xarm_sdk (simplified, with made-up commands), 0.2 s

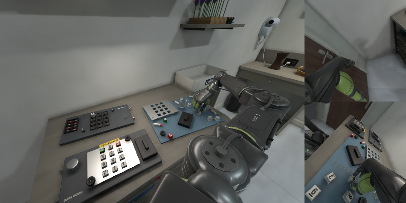R 144 -673 31, 0 1 -100, 60 80 0, 6, tips 15 31 124, 15 61 126, 7 43 74, -10 40 66, -21 39 60. L 383 443 227, 0 0 -100, -100 0 0, 96, tips 15 12 123, 21 -106 124, 4 -106 125, -13 -107 122, -28 -104 102. Base. Head -54 35. Camera 70 -72 476, 48 -66 -58, -81 -58 0
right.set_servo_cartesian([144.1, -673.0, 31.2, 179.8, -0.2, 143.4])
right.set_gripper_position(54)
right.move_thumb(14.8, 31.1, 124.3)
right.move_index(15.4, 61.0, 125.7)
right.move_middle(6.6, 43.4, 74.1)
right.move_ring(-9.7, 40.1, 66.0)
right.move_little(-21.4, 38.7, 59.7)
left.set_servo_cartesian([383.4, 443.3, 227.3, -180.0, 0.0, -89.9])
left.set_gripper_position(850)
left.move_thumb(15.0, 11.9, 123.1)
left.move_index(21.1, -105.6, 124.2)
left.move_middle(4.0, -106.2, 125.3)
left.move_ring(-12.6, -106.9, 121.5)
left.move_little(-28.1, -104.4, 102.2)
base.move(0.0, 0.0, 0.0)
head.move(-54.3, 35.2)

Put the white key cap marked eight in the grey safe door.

right.set_servo_cartesian([143.9, -673.2, 30.9, 179.8, -0.2, 143.4])
right.set_gripper_position(0)
right.move_thumb(15.9, 42.2, 121.4)
right.move_index(17.3, 50.2, 122.0)
right.move_middle(6.6, 43.4, 71.6)
right.move_ring(-9.7, 40.1, 63.5)
right.move_little(-20.9, 39.2, 57.3)
left.set_servo_cartesian([383.3, 443.1, 227.4, -180.1, -0.1, -90.0])
base.move(0.0, -0.2, 0.0)
